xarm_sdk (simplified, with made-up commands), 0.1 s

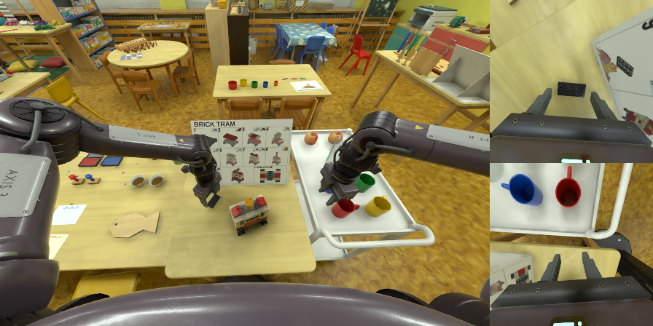R 405 -287 157, 0 0 -100, -98 -18 0, 41. L 470 135 44, 0 1 -100, 87 -49 0, 76. Base. Head -1 50. Camera 133 -2 669, 64 -1 -77, -1 -100 0
right.set_servo_cartesian([404.9, -287.5, 157.3, 179.9, -0.1, -79.8])
right.set_gripper_position(318)
left.set_servo_cartesian([470.1, 134.8, 44.1, -179.7, -0.4, 60.4])
left.set_gripper_position(585)
base.move(0.0, 0.0, 0.0)
head.move(-0.7, 50.1)

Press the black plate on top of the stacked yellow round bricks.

right.set_servo_cartesian([405.0, -287.5, 157.3, 179.9, -0.1, -79.8])
left.set_servo_cartesian([468.8, 133.1, 31.6, -179.9, 0.0, 59.9])
